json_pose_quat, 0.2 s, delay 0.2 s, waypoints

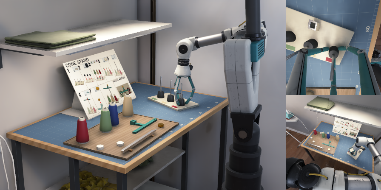R 450 -505 32, 4 -1 -100, -76 64 -4, 39, tips 0 -24 199, 23 13 199, -23 14 199. Camera -316 1637 772, 40 -87 -30, -91 -42 0
{"arm": {"position": [0.450, -0.505, 0.032], "rotation": [0.017, -0.422, 0.906, -0.014], "gripper": 0.039, "thumb": [0.000, -0.024, 0.199], "index": [0.023, 0.013, 0.199], "middle": [-0.023, 0.014, 0.199]}}

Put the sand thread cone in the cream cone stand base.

{"arm": {"position": [0.446, -0.497, 0.060], "rotation": [0.017, -0.422, 0.906, -0.016], "gripper": 0.065, "thumb": [0.000, -0.039, 0.199], "index": [0.034, 0.020, 0.199], "middle": [-0.034, 0.020, 0.199]}}
